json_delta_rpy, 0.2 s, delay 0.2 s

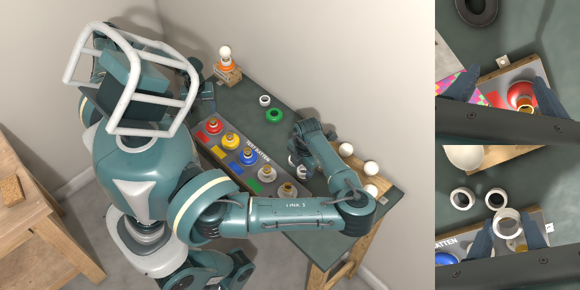R 422 -180 83, 1 0 -100, -10 -99 0, 40. L 346 249 74, 0 0 -100, 78 -62 0, 80. Base. Camera -130 -609 1195, 30 50 -81, 76 -64 -11

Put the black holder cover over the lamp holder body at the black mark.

{"right": {"position": {"x": -19.1, "y": 40.9, "z": 12.6}, "rotation": {"roll": 0.0, "pitch": -0.4, "yaw": 14.4}, "grip": 0.27}, "left": {"position": {"x": -1.2, "y": 36.7, "z": -4.0}, "rotation": {"roll": -0.3, "pitch": -0.4, "yaw": -16.8}}}
